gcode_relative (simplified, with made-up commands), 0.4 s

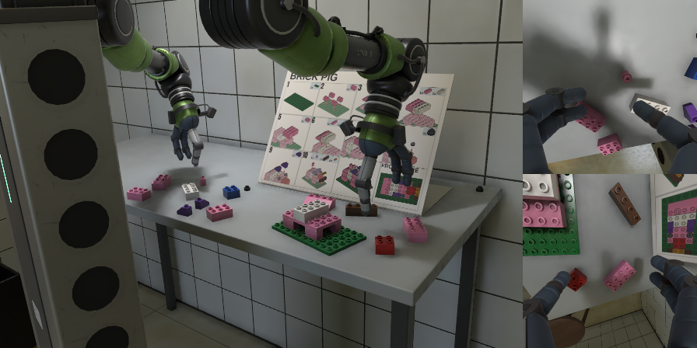R 395 -181 824, 18 3 -98, 98 13 18, 102, tips 0 -60 145, 12 59 146, -12 59 147. L 276 338 803, 0 0 -100, -12 -99 0, 53, tips 0 36 133, 12 -35 134, -12 -34 134. Base. Camera -265 -711 1138, 56 77 -31, 80 -60 -6

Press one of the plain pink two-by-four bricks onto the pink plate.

T1 G91 G1 X25.6 Y-30.0 Z-14.2 A-1.1 B8.1 C26.5 S101.7
T2 G91 G1 X0.0 Y0.0 Z0.0 A0.0 B0.0 C0.0 S52.9
